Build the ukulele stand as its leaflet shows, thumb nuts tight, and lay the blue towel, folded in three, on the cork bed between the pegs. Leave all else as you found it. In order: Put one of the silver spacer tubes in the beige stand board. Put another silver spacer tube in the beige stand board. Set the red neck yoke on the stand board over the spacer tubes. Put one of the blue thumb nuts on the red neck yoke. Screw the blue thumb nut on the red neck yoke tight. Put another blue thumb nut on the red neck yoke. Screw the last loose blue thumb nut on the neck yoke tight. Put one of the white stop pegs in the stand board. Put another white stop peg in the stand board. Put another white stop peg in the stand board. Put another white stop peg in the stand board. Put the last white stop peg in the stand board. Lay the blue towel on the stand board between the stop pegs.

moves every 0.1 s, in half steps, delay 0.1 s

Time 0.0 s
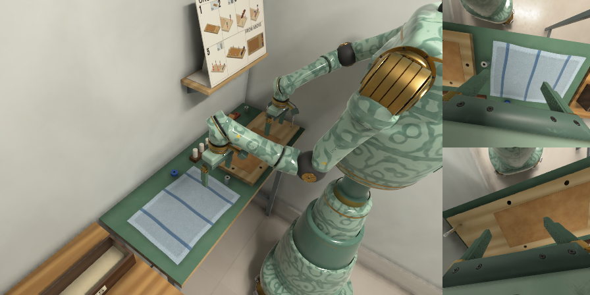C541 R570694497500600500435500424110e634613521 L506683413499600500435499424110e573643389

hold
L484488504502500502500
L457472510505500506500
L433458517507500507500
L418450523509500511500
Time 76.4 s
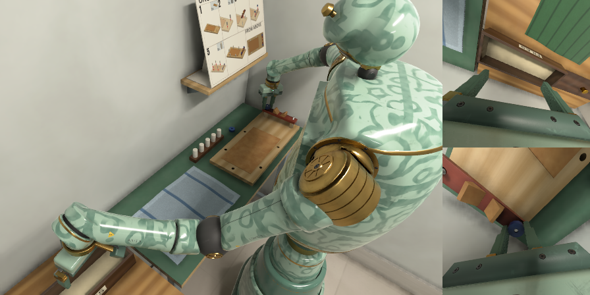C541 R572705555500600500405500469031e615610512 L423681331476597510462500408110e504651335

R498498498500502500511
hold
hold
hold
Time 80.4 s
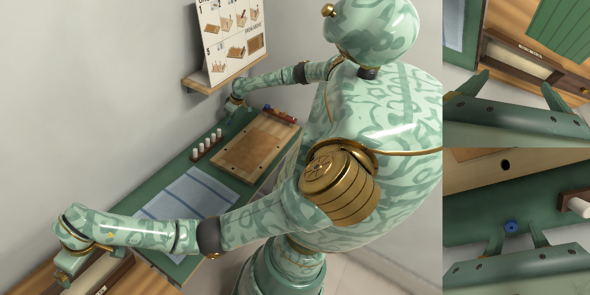C541 R522714536482598512443500418050e592628506 L423681331476597510462500408110e504651335

R499500510502500502500
hold
hold
R496514504
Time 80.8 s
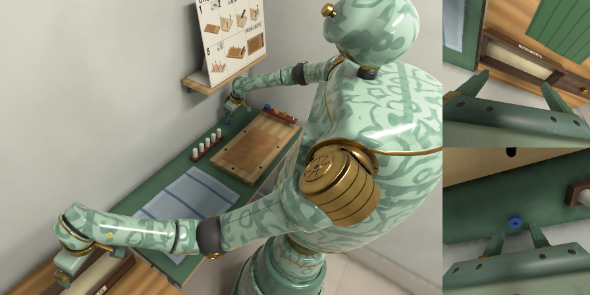C541 R521715540480597514443500418050e590629505 L423681331476597510462500408110e504651335

R495528509
R496530504
R500524500
R500514500
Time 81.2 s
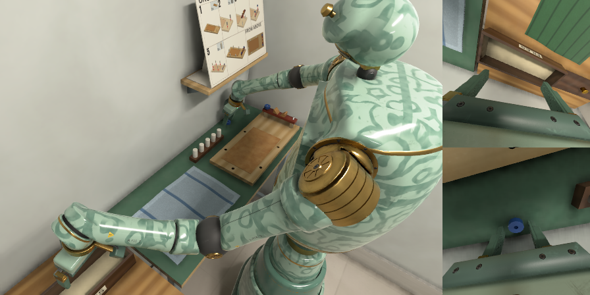C541 R520720541481597514443500418050e587631503 L423681331476597510462500408110e504651335

hold
hold
R500498498500500502460
R502498500500500500460
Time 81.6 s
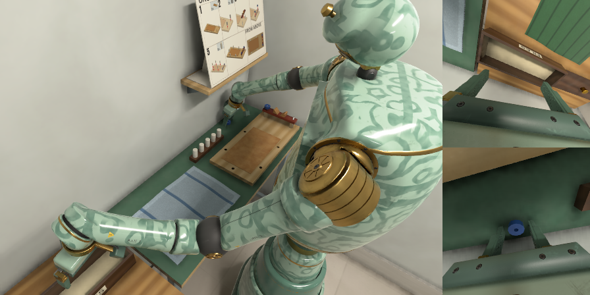C541 R520721541480597514443500418050e586632502 L423681331476597510462500408110e504651335

R502498500500500500460
R500500500500500500490
R500500500500500500490
R500500500500500500490
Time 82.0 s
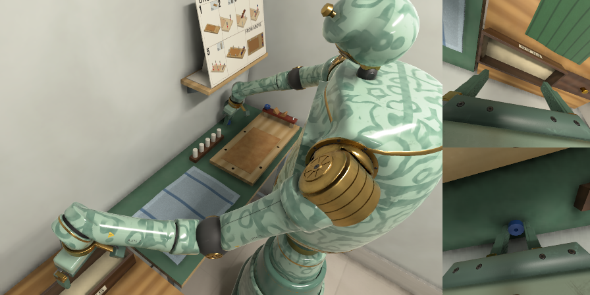C541 R520721541480597514443500418030e586632502 L423681331476597510462500408110e504651335

hold
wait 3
R508474499505500506500
R518448498509500513500
R534430495514500521500
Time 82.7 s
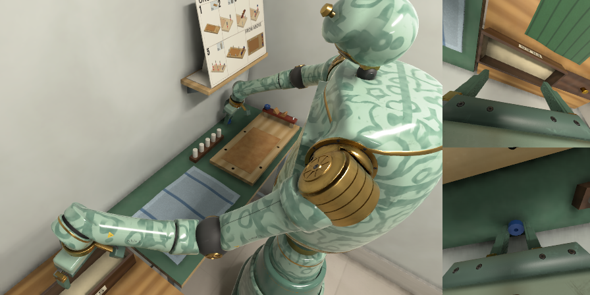C541 R520720541479597515443501418030e588631503 L422681331476597510462500408110e504651335

R545424485517500524500
R554422476517500528500
R553430472515498527500
R546444477512498519500
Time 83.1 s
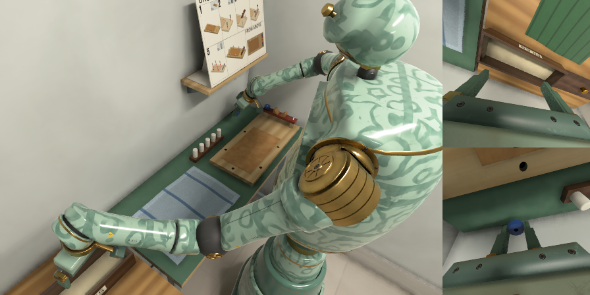C541 R531702538461588528442501418030e610618510 L423681331476597510462500408110e504651335

R534460482507500511500
R517480490503500506500
R506494497
R502500500
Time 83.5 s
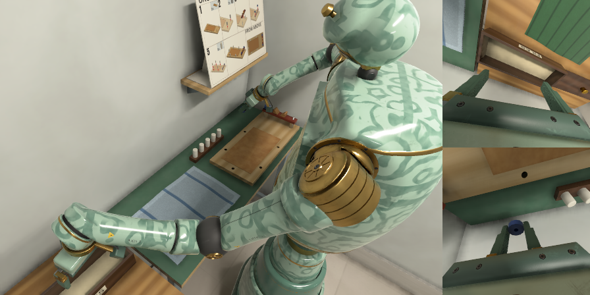C541 R537695535454583532443500418030e620607511 L423681331476597510462500408110e504651335

hold
B500501499
B498507489
B494516473
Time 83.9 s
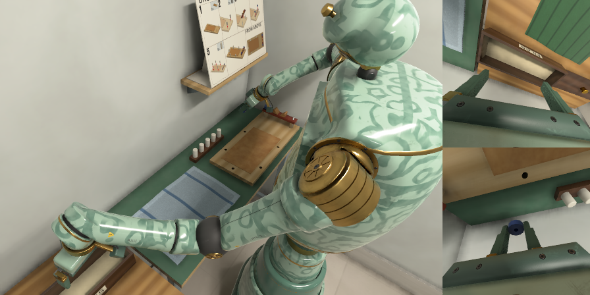C541 R537696535454583532443500418030e621607511 L422681331476597510461500408110e504651335

B492524459
R501494494502500502500 B491526458
B494519470
B497508487
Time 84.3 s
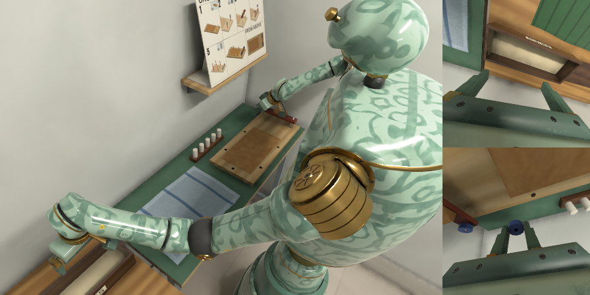C541 R554695529458583537434500425030e633607498 L418681339477597513451500413110e499651334

hold
hold
hold
R502496496500500500500
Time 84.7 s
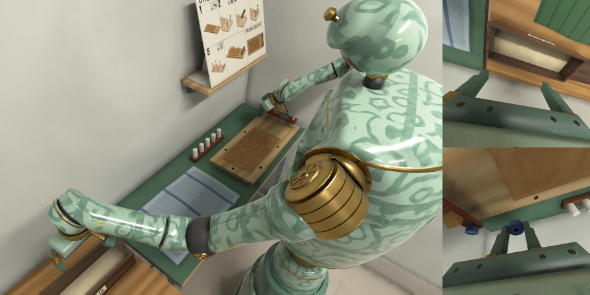C541 R556696529458583538433500426030e636607494 L417681341477597513450500413110e498651334

hold
hold
R500500502
hold
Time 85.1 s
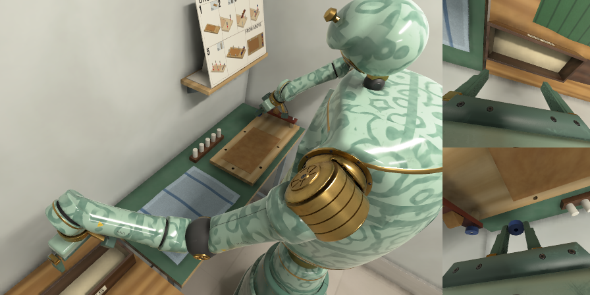C541 R556696529458583538433500426030e636607494 L417681340477597513450500413110e498651334

hold
R532494499495498494500
R566492501491496489500
R591488503488494485500
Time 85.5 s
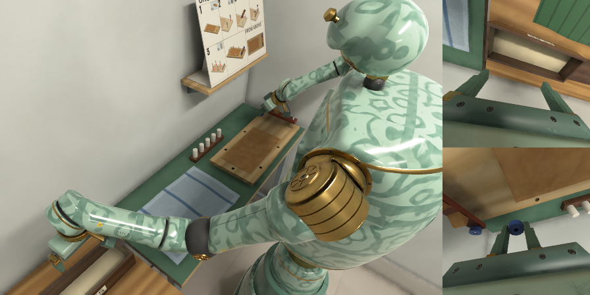C541 R560695529460585536434501425030e637605494 L417681340477597513450500413110e498651334

R603488503486492481500
R607488507484492482500
R604494511484492482500
R604506515486492481500
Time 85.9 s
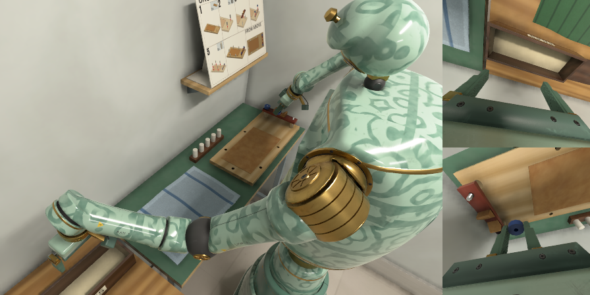C541 R581693530470592524438501421030e642591493 L417681340477597513450500413110e498651334

R598518516486492481500
R578522516489494487500
R554518513493496493500
R529510507
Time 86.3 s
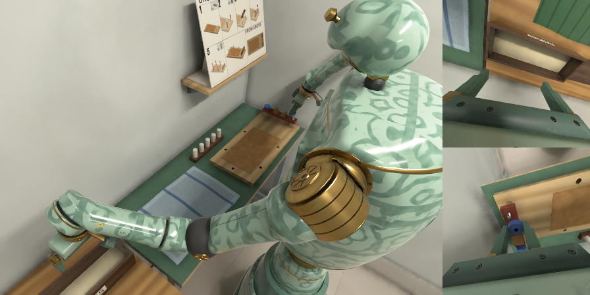C541 R600697533479597515442500418030e643586493 L417681340477597513450500413110e498651334

R510504501500500498500
hold
hold
hold
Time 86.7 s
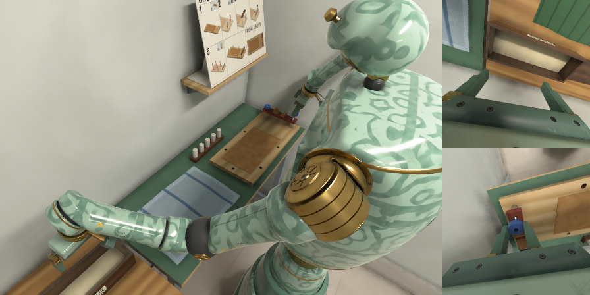C541 R602698534480597514442500418030e643587493 L417681340477597513450500413110e498651334

R498504500
R498508500
R500510500
R500510500
R500512500
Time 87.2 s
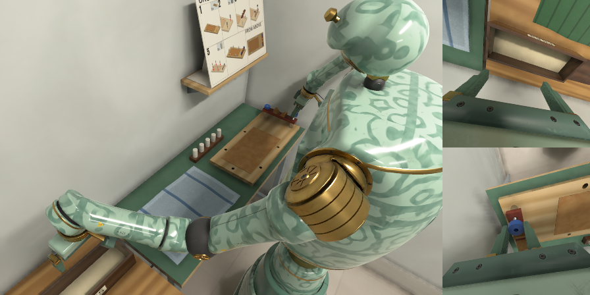C541 R602699534480597514442500418030e643589493 L417681340477597513450500413110e498651334

R500512500
R500512498
R500510498
R500510498
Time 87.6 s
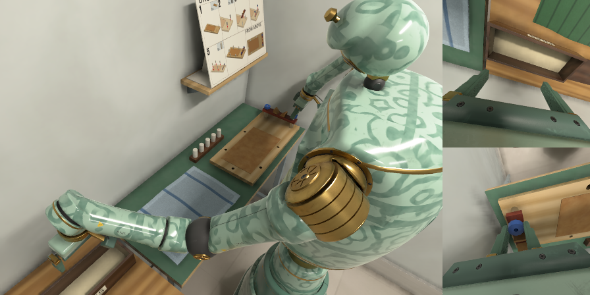C541 R602702534480597514443500418030e642591493 L417681340477597513450500413110e498651334

R500512500
R500512498
R500498500
hold
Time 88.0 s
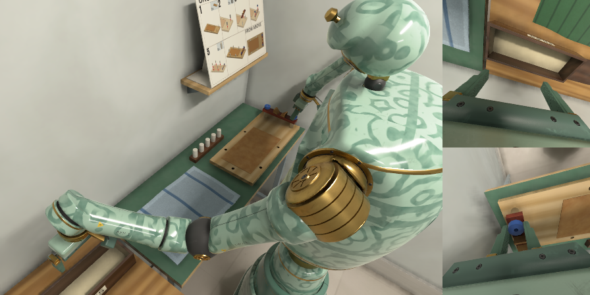C541 R602703534480597514442500418030e642592493 L417681340477597513450500413110e498651334

hold
hold
hold
hold
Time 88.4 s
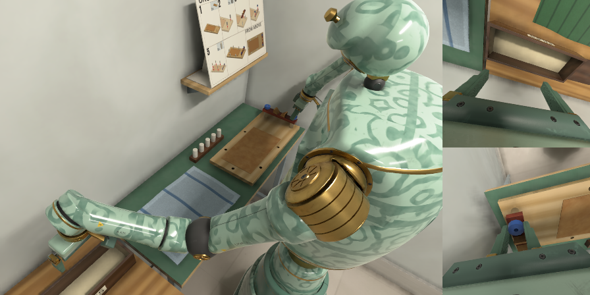C541 R602703534480597514443500418030e642592493 L417681340477597513450500413110e498651334

R500500498500500500510
R500500498500500498500
R500500498495494492500
R500500500490488485500
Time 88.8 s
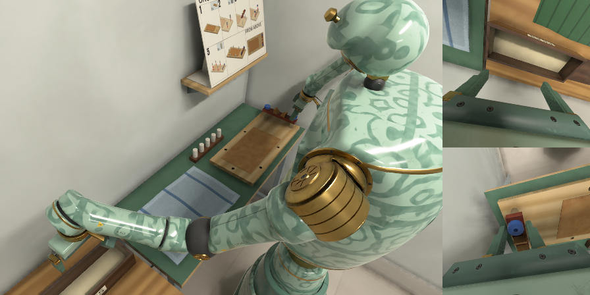C541 R602703534481597513443500418040e642592493 L417681340477597513450500413110e498651334

R500502500488482479500
R502502498488482477500
R502500498488484479500
R502500500492488485500
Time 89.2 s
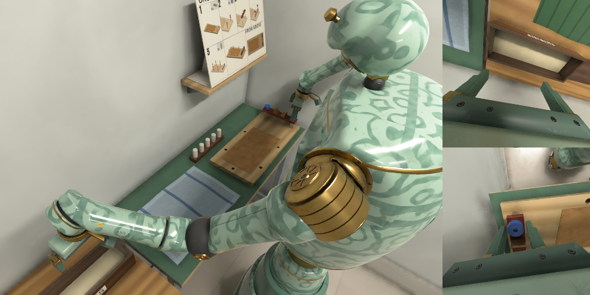C541 R602704534495600503454500411040e640597494 L417681340477597513450500413110e498651334

R502500500495494492500
R502500500498506496460
R502498500500542500500
R500500498502580500500
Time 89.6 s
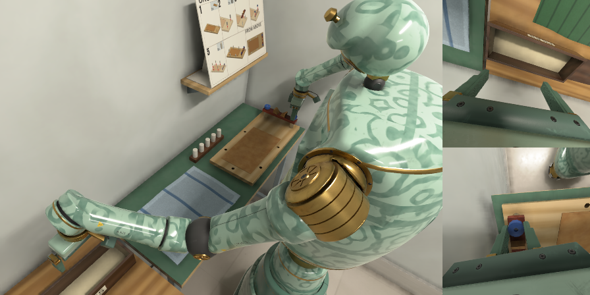C541 R602704534500600500455500410030e639600494 L417681340477597513450500413110e498651334

R500500498502600500500
R500500498500604500500
R500500498500604502500
R500500496502604502500
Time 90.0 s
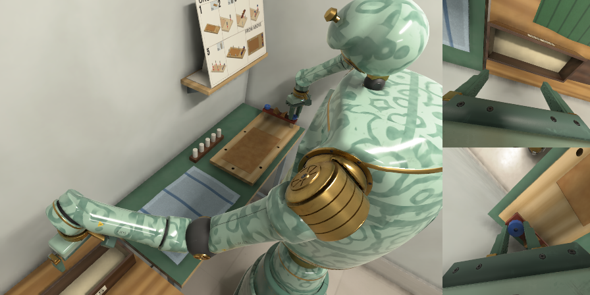C541 R602704534501600500406501465030e639600494 L417681340477597513450500413110e498651334

R498500496502606500500
R498500496500606500500
R498500496500602502500
R496500496500602502500
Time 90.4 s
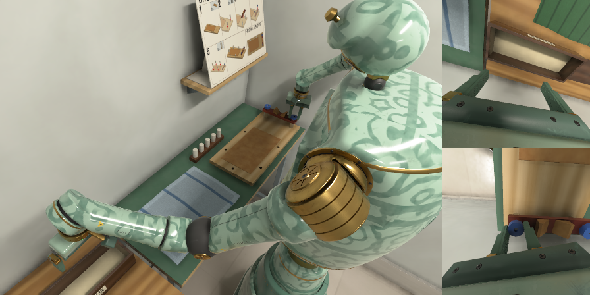C541 R603704534501600501409501541030e639600494 L417681340477597513450500413110e498651334

R496500496500604502500
R496500496500606502500
R494500499502604502500
R494500499502598502500
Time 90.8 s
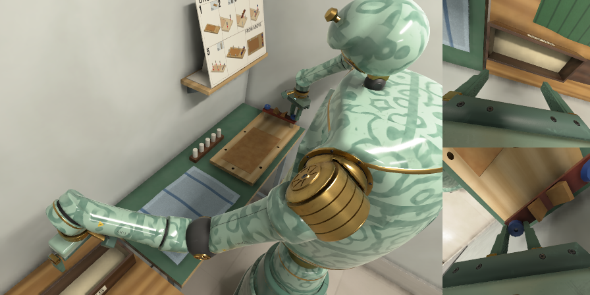C541 R603704534501600500463501593030e639600494 L417681340477597513450500413110e498651334

R494500499502560502500
R494500499502514502510
R494500501500458502500
R494500501500412502500
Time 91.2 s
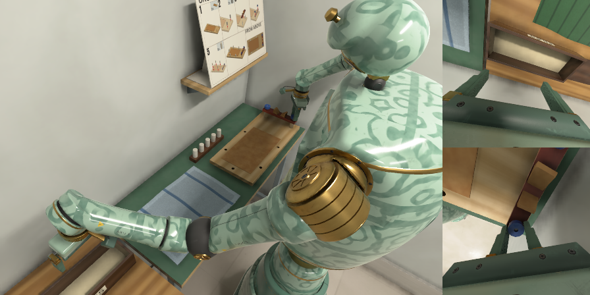C541 R602704534501600500493500600040e639600494 L417681340477597513450500413110e498651334

R500498500500390502500
R502498500500386500500
R502500500500386500500
R500500500500386500500
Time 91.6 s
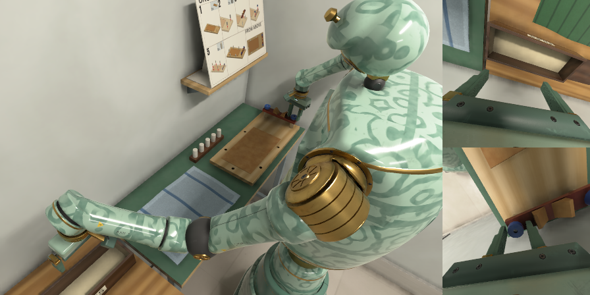C541 R602704534501600500423500564040e639600494 L417681340477597513451500413110e498651334

R500498500500388500500
R500498500498388498500
R500500500498386498500
R500500500500386500500
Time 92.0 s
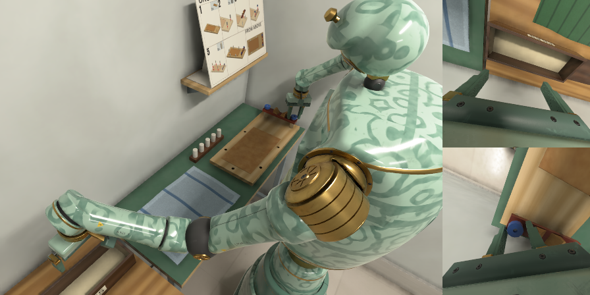C541 R602704534501600500401501486040e639600494 L417681340477597513450500413110e498651334

R500500498500386500500
R500498498500386500500
R502498500498386500500
R502500500500386498500
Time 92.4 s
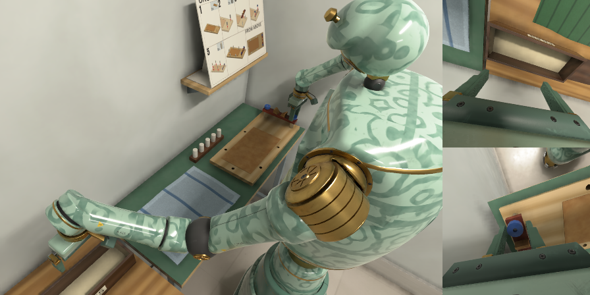C541 R602704534500600500443500418040e639600494 L417681340477597513450500413110e498651334

R500500500500386498500
R500500500500394500500
R500498500500434500500
R500498500500474500500
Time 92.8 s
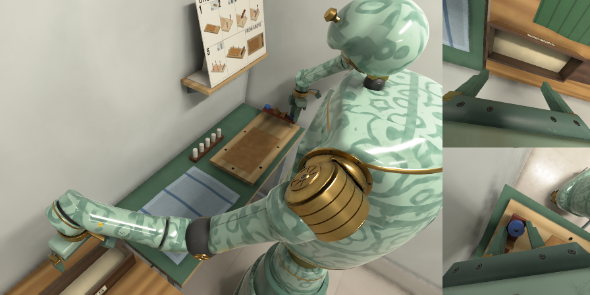C541 R602704534500600500511500401040e639601494 L417681340477597513450500413110e498651334

hold
hold
R502500498500548500460
R502500498500594500500
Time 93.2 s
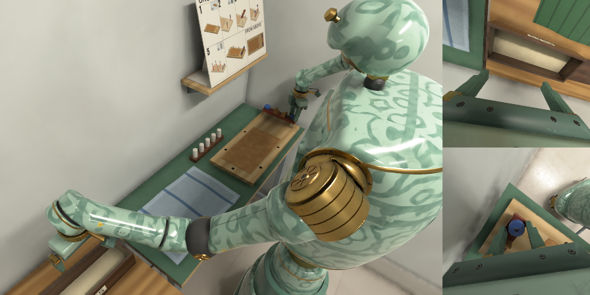C541 R602704534500600500519500402040e639601494 L417681340477597513450500413110e498651334

R500500500502614500500
R500500500502612500500
R500500500502614502500
R500500498502612502500
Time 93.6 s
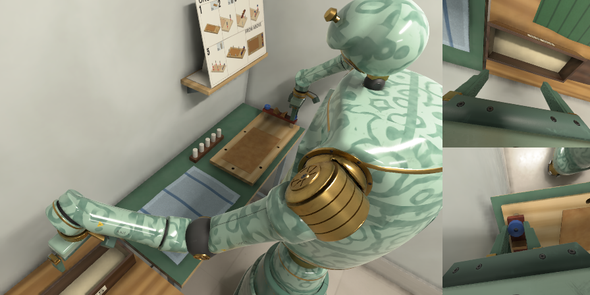C541 R602704534501600500441501419031e639601494 L417681340477597513450500413110e498651334

R500500498502614502500
R500500498500612500500
R498500496500612500500
R498500496500614500500
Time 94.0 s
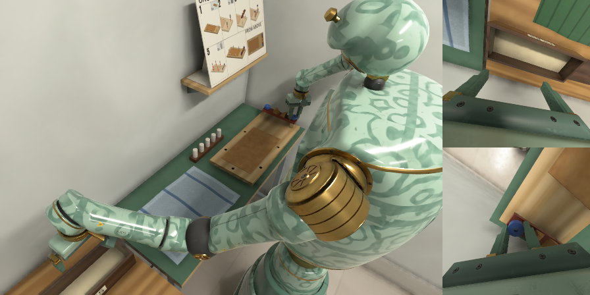C541 R602704534501600500401501490031e639601494 L417681340477597513450500413110e498651334

R498500496500614502500
R498500496502612502500
R496500496502612500500
R496500496500612502500
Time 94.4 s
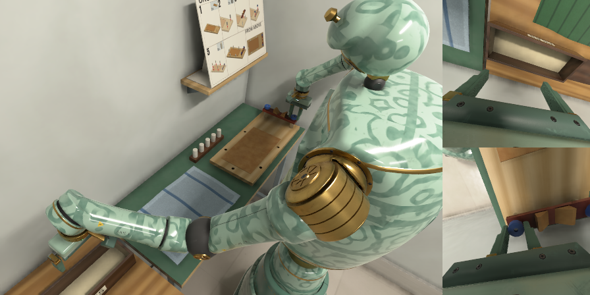C541 R603704534501600501426500567031e639600494 L417681340477597513450500413110e498651334

R496500498500614502500
R494500499500606502500
R494500499502568502500
hold
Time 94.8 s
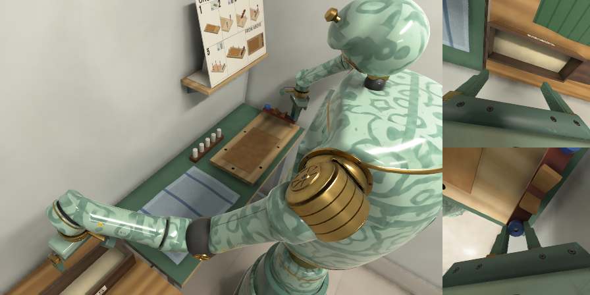C541 R603704534501600500494500600031e639601494 L417681340477597513450500413110e498651334

hold
R494500501500500502500
hold
R494500501500492502510
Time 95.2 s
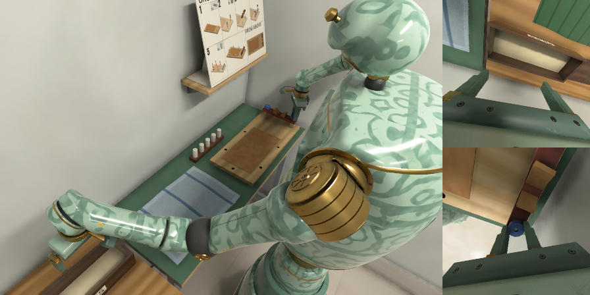C541 R603704534501600500499500600031e639601494 L417681340477597513450500413110e498651334

R494500501500452502500
R498500500500410502500
R500498498500390500500
R500498500500386500500
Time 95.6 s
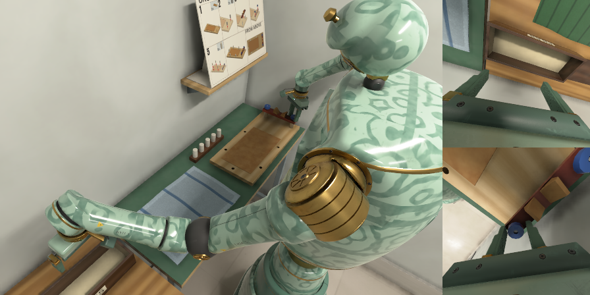C541 R602704534500600500456500590041e639601494 L417681340477597513451500413110e498651334

R502500500500388500500
R502500500498388500500
R500498500498386498500
R500498500500386500500
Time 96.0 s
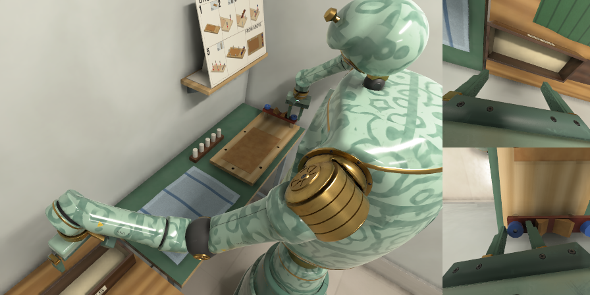C541 R602704534500600500404500528041e639601494 L417681340477597513450500413110e498651334

R500500498500388500500
R500500500500388500500
R500500500500386498500
R502498500500386498500
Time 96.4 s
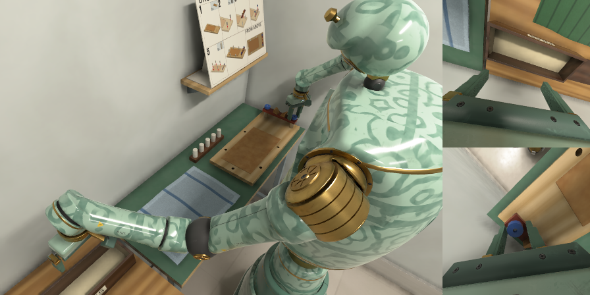C541 R602704534500600500415500447041e639601494 L417681340477597513450500413110e498651334

R502498498498388500500
R500500500498388500500
R500500500500386500500
R500500500500394500500
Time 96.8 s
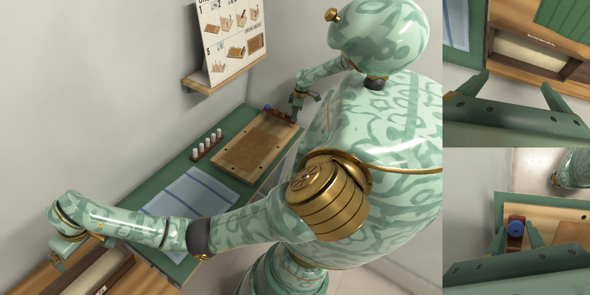C541 R602704534500600500482500402041e639601494 L417681340477597513450500413110e498651334

R500498500500432500500
hold
R502500498500496500500
R502500500
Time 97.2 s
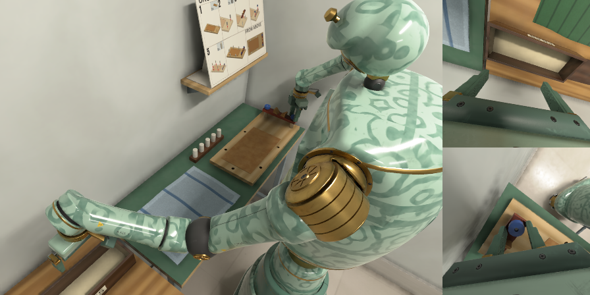C541 R602704534500600500522500403041e640601494 L417681340477597513450500413110e498651334

hold
R500498500500508500460
R500498498500548500500
R500498500502590500500
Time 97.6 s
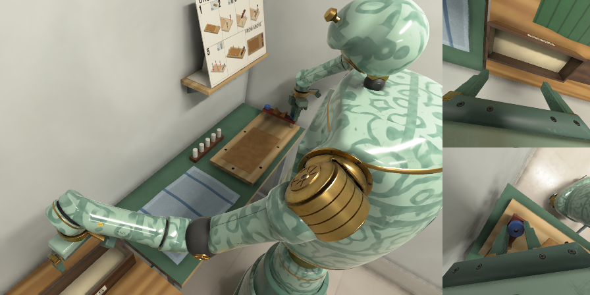C541 R602704534500600500516500401031e640601494 L417681340477597513450500413110e498651334

R500498500502608500500
R500500500502612500500
R500500500502614500500
R500500498502614500500
